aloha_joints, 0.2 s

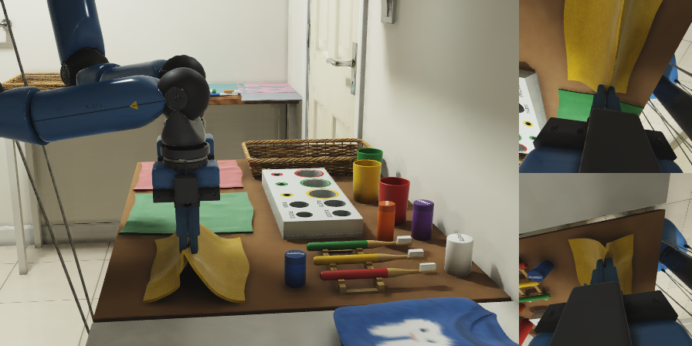R joints -6 9 91 0 -100 76, 493 -174 82, 1 0 -100, -94 -34 -1, 5. L joints -33 9 91 -1 -100 -37, 431 -5 82, 1 0 -100, -94 -35 -1, 7. Torso joints 754. Base. Camera 813 -1026 447, -23 93 -27, 97 24 0
[-0.567, 0.158, 1.591, -0.010, -1.741, -0.649, 0.07, -0.102, 0.159, 1.588, -0.001, -1.741, 1.324, 0.05, 0.754, 0.000, 0.000, 0.000]

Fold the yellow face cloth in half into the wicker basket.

[-0.566, 0.152, 1.657, -0.010, -1.790, -0.642, 0.08, -0.113, 0.157, 1.650, -0.013, -1.789, 1.322, 0.03, 0.754, 0.000, 0.000, 0.000]
